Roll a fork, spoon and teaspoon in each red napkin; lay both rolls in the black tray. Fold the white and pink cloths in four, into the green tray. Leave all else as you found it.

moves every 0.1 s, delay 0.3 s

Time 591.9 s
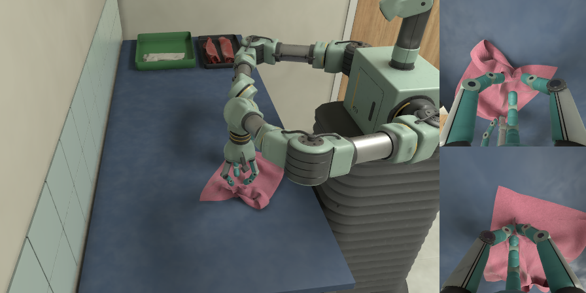C537 R515710520500600500576500435002t500496648i508509649m491507647e530644588 L511698471499600500421500439033t500525646i521488646m478488646e546629410

L499515499
L500509499500500500500
hold
hold
hold
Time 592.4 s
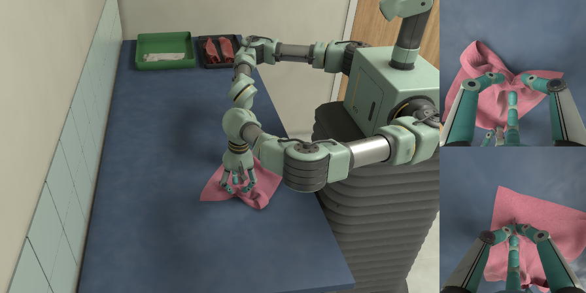C537 R515710520500600500576500435002t500496648i508509649m491507647e530644588 L511707471500600500421500439033t500525646i521488646m478488646e545634411

hold
L501499500t500496500i497501500m503502500
Li497502500m504502500
L501500500t500495500i497502500
Lt500495500i497502500m504502500
L502500500t500495500i497502500m504502500
L502500500t500495500i497502500m504502500
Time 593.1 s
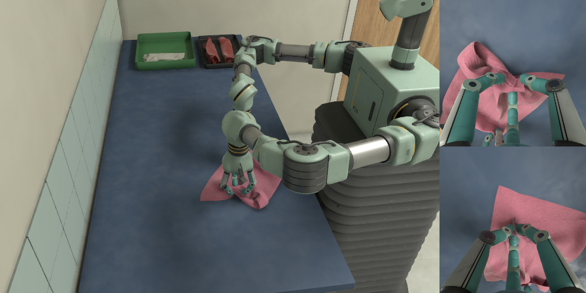C537 R515710520500600500576500435002t500496648i508509649m491507647e530644588 L510708471500600500421500439029t500522646i520489646m480489646e545635411

L501500500t500495500i496502500m504502500
L501500500t500495500m504502500
L501500500t500495500i496502500m504502500
Lt500495500i496502500m504503500
Lt500495500i496502500m504503500
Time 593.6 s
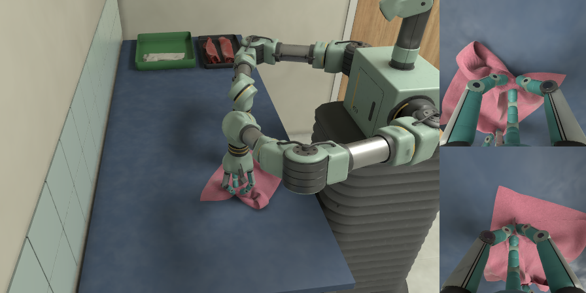C537 R515710520500600500576500435002t500496648i508509649m491507647e530644588 L511709471500600500421500439016t500514647i515491646m486492646e545636411

Lt500495500i496502500m505503500
Lt500494499i496502500m505503499
Lt500494499i496503500m506504499
Lt500494499i495503500m507505498
Lt500495500i495503500m506504499
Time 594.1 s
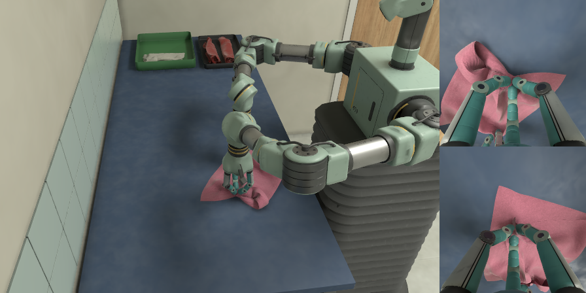C537 R515710520500600500576500435002t500496648i508509649m491507647e530644588 L510709471500600500421500439005t500508647i510494647m490494648e545636411

Li494504499m507504498
Li492504498m507504498
Lt500492496i490506495m510506495
Lt500484491i481511487m520511487
Lt500478485i473516478m528516478
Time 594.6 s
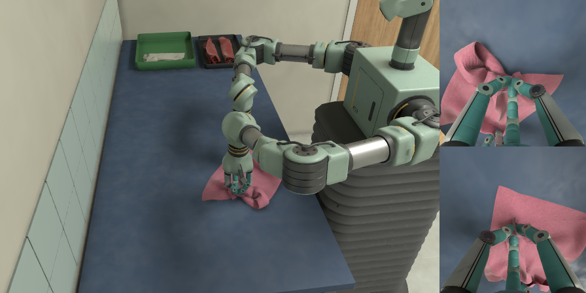C537 R515710520500600500576500435002t500496648i508509649m491507647e530644588 L510709471500600500421500439000t500504649i507496649m493496650e545636411

L501498500t500477485i471517477m530517476
L501495500t500477485
L501490500
L501485500
L501483499
L502484499
L502486499
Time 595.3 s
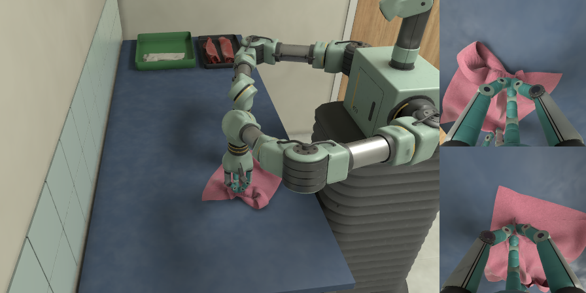C537 R515710520500600500576500435002t500496648i508509649m491507647e530644588 L510707471500600500421500439000t500503648i506495649m494495649e545635411

L501491500
Lt500501499i498503498m502503498
hold
Li497503498
Lm504503497
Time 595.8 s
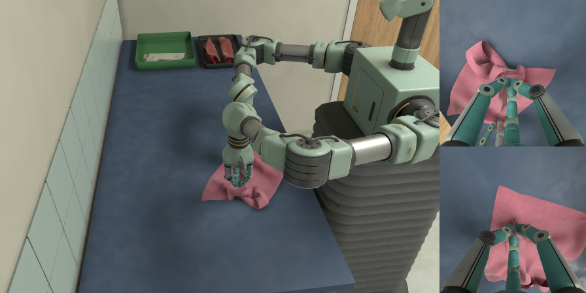C537 R515710520500600500576500435002t500496648i508509649m491507647e530644588 L510701471500600500421500439000t500503648i506495649m494495649e545631410

Lt500497498i495503497m505503497
hold
Li494504497m506504497
hold
Lt500496498i494503497
Lt500496498
Lm506503497
Lt500497498
hold
Lm506503496
Lt500496498i494503496m507503496
Li493503496
Lm507504496
R503497498 L499497500t500499498i496502497m504502497
R507494496 L494494500500499500500t500512500i508495499m492495499
R512491492500501500500 L488492501500498500500t500522500i521487500m479487500
R517489489500503500500 L482492501500497500500t500528500i524485500m476486500
R521490486500504500500 L478496502500496500500i518490500
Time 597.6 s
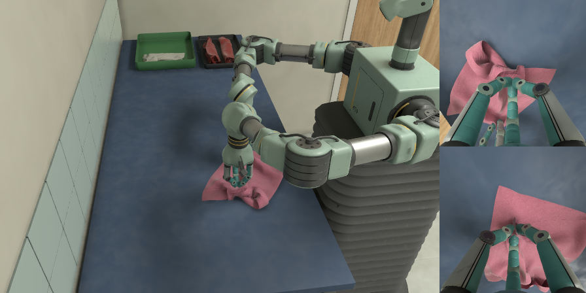C537 R515710520500600500576500435002t500496648i508509649m491507647e530644588 L510701471500600500421500439000t500507647i507496648m493496648e545631411

R523492484500505500500 L474502502500495500500m491495499
R524496482500505500500 L474507502500495500500
R523499482500505500500 L475509502500495501500t500500501m499500499
R520501484500504500500 L478509502500496501500t500499500
R517501487500504500500 L482507501500496501500
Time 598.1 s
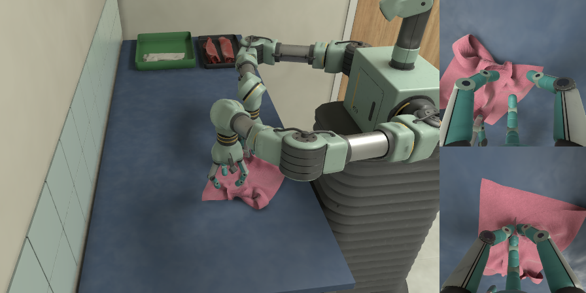C537 R523706515500600500573500431002t500496648i508509649m491507647e528643584 L501700472500600500424500435055t500536646i530482647m470482647e543630416

R513500491 L488504501
hold
L499500500
hold
hold
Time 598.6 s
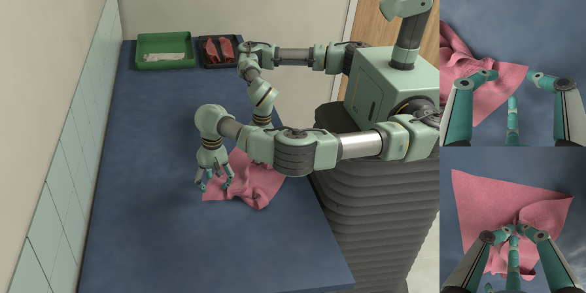C537 R531707508500600500568500427002t500496648i507509649m491507647e526646577 L491704473500600500429500430056t500536646i531482647m469482646e541634423

hold
hold
R501499499
hold
hold
R501499499
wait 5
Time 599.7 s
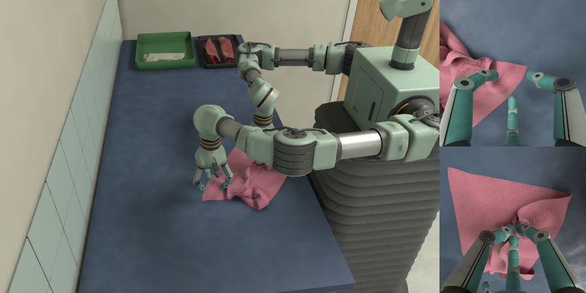C537 R531707507500600500568500427002t500496648i507509649m491507647e526646577 L491704473500600500429500430056t500536646i531482647m469482646e540634423

hold
Rt500518488i476482481m519487485
Rt500498496i494492492m503496494
Rt500478499i516505498m485507500
Rt500474499i523510498m478512501
Rt500471500i525513500m477513502
Rt500485500i514508500m488507501
Rt500494500i505503500
hold
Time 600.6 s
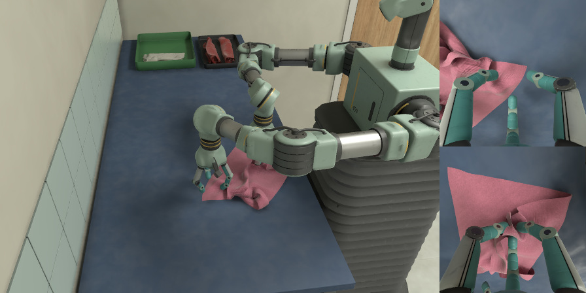C537 R531707507500600500568500427028t500478646i518511646m480511646e526646577 L491704473500600500429500430056t500536646i531482647m469482646e540634423

Rt500501500
hold
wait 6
R500492501500502500500
R499486503500503500500
R498481504500504500500
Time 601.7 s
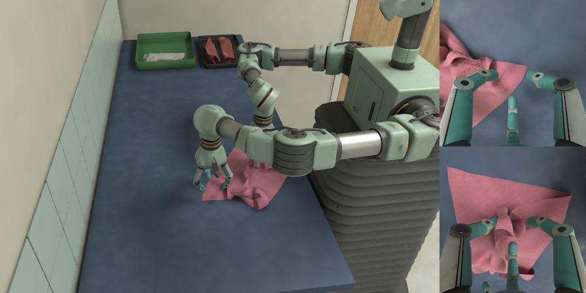C537 R531707507500600500568500427057t500464646i532518646m468518647e526646577 L491704473500600500429500430056t500536646i531482647m469482646e540634423

R498480506500504500500
R496481508500506500500
R493483511500507500500
R490489516500510500500
R487495521500511500500
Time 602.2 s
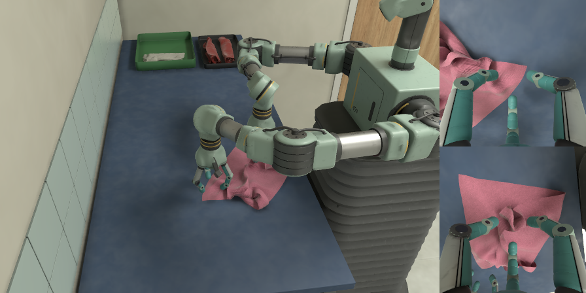C537 R530700509500600500564500423057t500464646i532518646m468518647e526642578 L491704473500600500429500430056t500536646i531482647m469482646e540634423

R485499525500512500500
R484501526500513500500
R484502525500513500500
R485503523500512500500
R487507520500510500500
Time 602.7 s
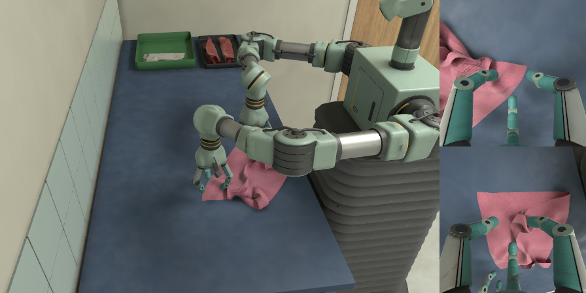C537 R524697518500600500551500414057t500464646i532518646m468518647e529640586 L491704473500600500429500430056t500536646i531482647m469482646e540634423

R490512516501508501500
R492516513501507501500
R494517510500505500500
R495517508500504500500
R497514507500503500500
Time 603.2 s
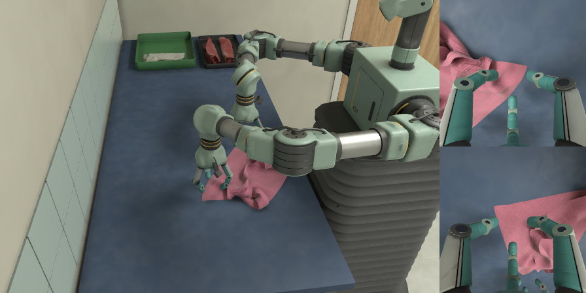C537 R518701527500600500535500406057t500464646i532518646m468518647e533642595 L491704473500600500429500430056t500536646i531482647m469482646e540634423

R499509504
hold
hold
hold
hold
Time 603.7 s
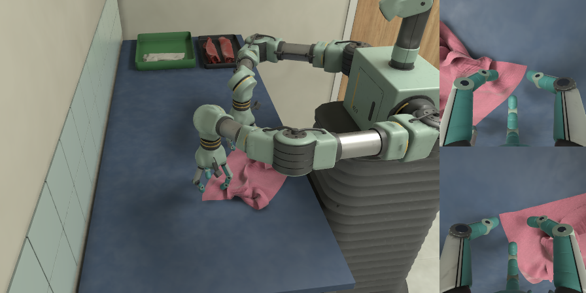C537 R515708531500600500530500405057t500464646i532518646m468518647e534647598 L491704473500600500429500430056t500536646i531482647m469482646e540634423

hold
hold
R501498499
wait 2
R501501499 L502502500
R501504499 L502506500
R501507499 L502512500
R501509500 L501515500
R502510500 L501516501
R502510500 L502516501
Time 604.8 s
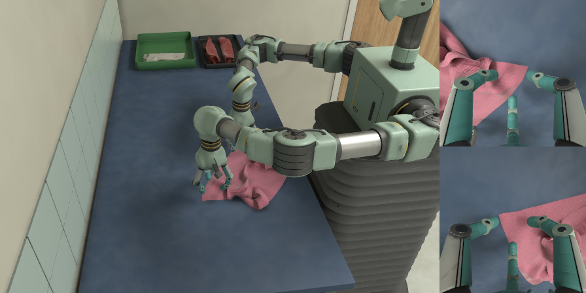C537 R515709531500600500530500405057t500464646i532518646m468518647e534647598 L491706473500600500428500430056t500536646i531482647m469482646e540635423

R501508499 L502514501
R501506499 L502511500
R501503499
hold
hold
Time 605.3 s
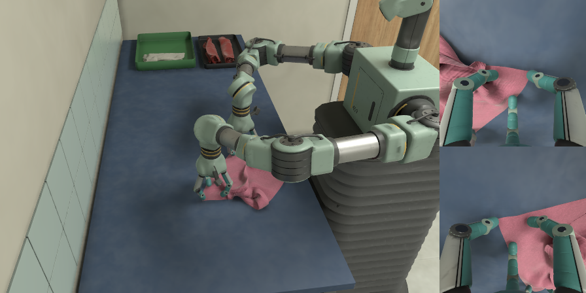C537 R515714531500600500530500405056t500464646i532518646m469518647e535650598 L491713473500600500429500430056t500536646i531482647m469482646e540640424

hold
R501502499t500504500i496498500m504498500 Lt500495500i496502500m504502500
hold
R502502498t500504500 L502501500t500495500
Rt500504500i497498500m504498500 Lt500495500i496502500m504502500
Rt500504500i497498500 L502501500t500495500
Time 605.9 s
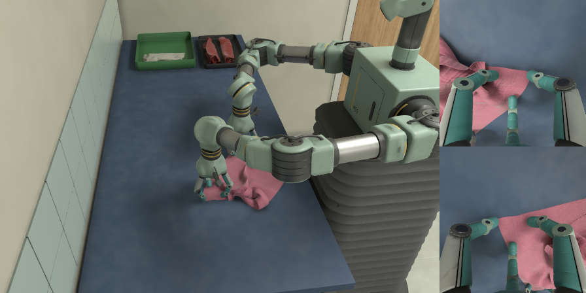C537 R515714530500600499530500405055t500465646i531518646m469517646e535651598 L491714474500600500429500430054t500535646i531482646m469482646e540640425

R502501499t500504501i497499501m504499501 L502501500t500495500i496502500m503502500
R502501498t500504501i497499501m503499501 L503501500t500496500m503502500
Rt500505500i497499501m504498501 L503501500t500496500i497502500m503502500
R502502498t500506499i496498500m504498500 L503501500t500496500i497502500m503502500
Rt500506500i496498500m505498500 L502501500t500496501i497501501m503502501
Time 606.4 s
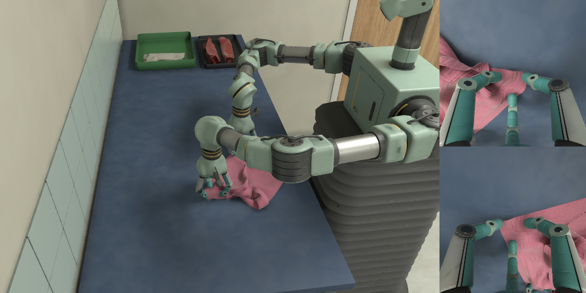C537 R515714530500600499530500405043t500472647i527515646m474515646e535651598 L491714474500600500429500430041t500526646i525485646m474485646e540640425

R502502499t500505500i496498500m505498500 L502501500t500496501i497501501m503502501
R503502499t500505500i496498500m505498500 L503501500t500495500i497502500m504502500
R503502499t500505500i496498500m505498500 L503502500t500494500i496502500m505503500
R503502499t500505500i496498500m505498500 L503502500t500494500i496502500m505503500
Rt500505500i496498500m500501500 Lt500495500i496502500m504503500
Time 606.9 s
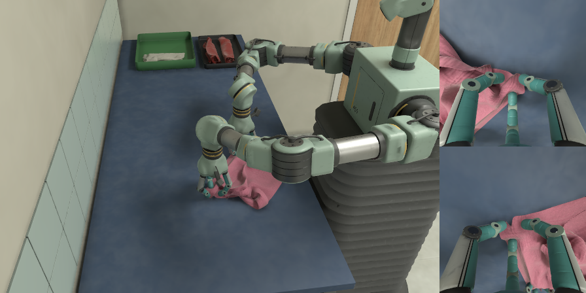C537 R515714529500600499530500405031t500480647i522512646m477512647e534651597 L492714474499600500428500430031t500520647i521488646m477486647e540640424

Rt500505500i496498500 Lt500494500i496502500m505504500
Rt500505500i496498500m499501500 Lt500494500i496502500m505504500
Rt500505500i496498500 Lt500494500i496502500m501502500
Rt500505500i496498500 Lt500494500i495503500
Rt500505500i496498500 Lt500494500i495503500
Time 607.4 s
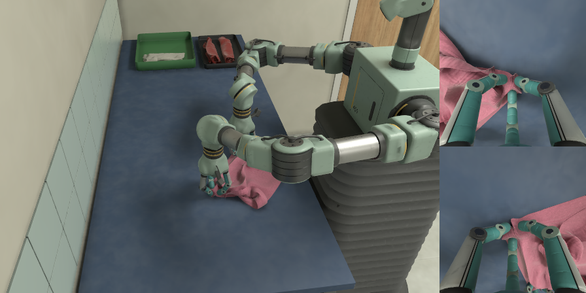C537 R516714529499600499530500405021t500487647i516509646m479512646e534651597 L492714475499600500428500430019t500511647i516491647m482488647e540640424

Rt500506500i496498500 Lt500494500i495503500
Rt500506499i496498500 L501502498i495503499
Rt500503499i499499500m501499500 Lt500492495i490507494m511506495
Rt500509495i489493494m511493496 Lt500484490i481513487m520512489
Rt500516490i481488488m520488490 Lt500479486i474517481m526515484
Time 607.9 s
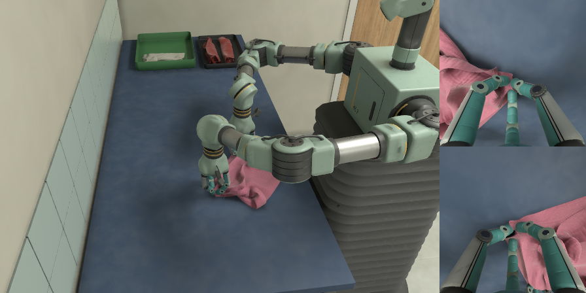C537 R516714529500600500530500405014t500494647i512507647m478513647e534651597 L492714475499600500429500430009t500503648i512492648m482490647e540640424

Rt500521486i475485482m525485485 Li475516482m523514485
Rt500520487m521487487
Ri476484483
Rt500519488
Rm514487490
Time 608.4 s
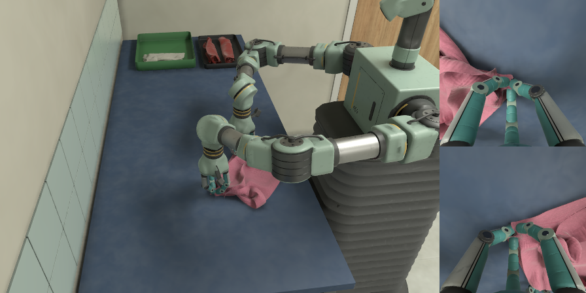C537 R516714528500600500530500405007t500497646i511509646m486511645e534651596 L492714475500600500428500430003t500501647i510491647m489491645e540640425

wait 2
R502501502 L500501497
R502500502 L500500497
R501499502 L500499497
R501498502 L501498497
R502497501 L501496497
R502495501 L501495497
R503494501 L500493497
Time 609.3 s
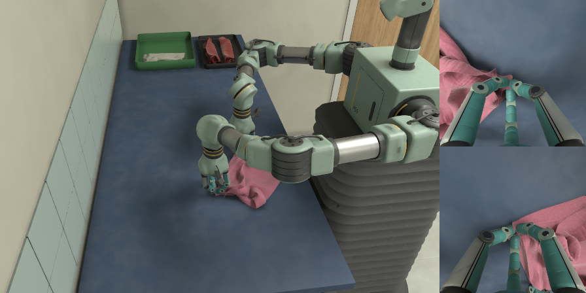C537 R516714528500600499530500405005t500497646i511509646m490511643e534651596 L492714475500600500428500430003t500500646i510491647m490490645e540640425

R503492501 L501492497
R502491502 L500490497
R502489502 L500489497
R502487502 L500486497
R502486501 L500485497
